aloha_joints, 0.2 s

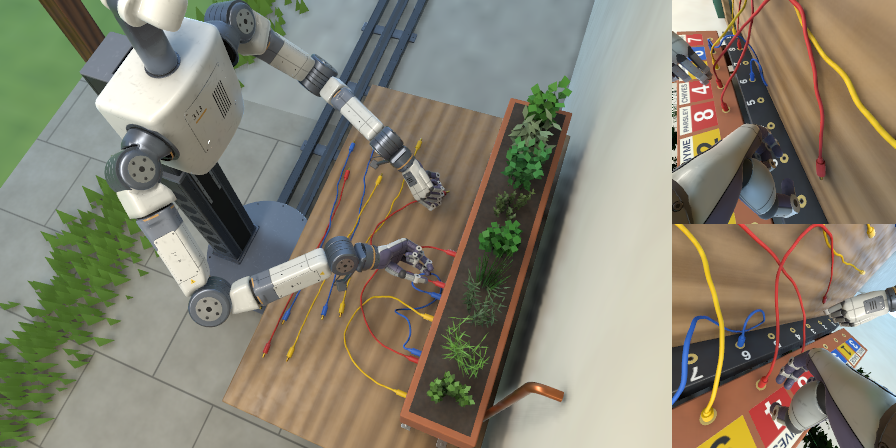R joints 41 30 -53 90 26 -35 -86, 705 -111 172, 98 -9 -16, -1 84 -54, 26, tips 15 26 124, 24 67 125, 6 68 125, -10 40 66, -21 39 60. L joints 22 24 -35 88 11 -39 -49, 657 181 59, 71 41 -57, -40 90 14, 19, tips 17 -23 106, 17 -70 107, 6 -44 74, -10 -40 66, -21 -39 59. Torso joints 779. Base. Camera 799 -553 1422, -26 35 -90, 91 40 -10
[0.390, 0.423, -0.617, 1.538, 0.186, -0.687, -0.849, 0.20, 0.017, -0.023, 0.106, 0.017, -0.070, 0.107, 0.006, -0.044, 0.074, -0.010, -0.040, 0.066, -0.021, -0.039, 0.059, 0.709, 0.531, -0.926, 1.568, 0.450, -0.605, -1.504, 0.27, 0.015, 0.026, 0.124, 0.024, 0.067, 0.125, 0.006, 0.068, 0.125, -0.010, 0.040, 0.066, -0.021, 0.039, 0.060, 0.779, 0.000, 0.000, 0.000]

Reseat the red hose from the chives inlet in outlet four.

[0.353, 0.363, -0.530, 1.542, 0.098, -0.724, -0.741, 0.18, 0.017, -0.023, 0.107, 0.018, -0.069, 0.108, 0.005, -0.044, 0.074, -0.010, -0.039, 0.066, -0.020, -0.039, 0.060, 0.709, 0.530, -0.926, 1.568, 0.449, -0.605, -1.504, 0.27, 0.015, 0.025, 0.124, 0.023, 0.068, 0.125, 0.006, 0.068, 0.125, -0.010, 0.040, 0.066, -0.021, 0.039, 0.060, 0.779, 0.000, 0.000, 0.000]
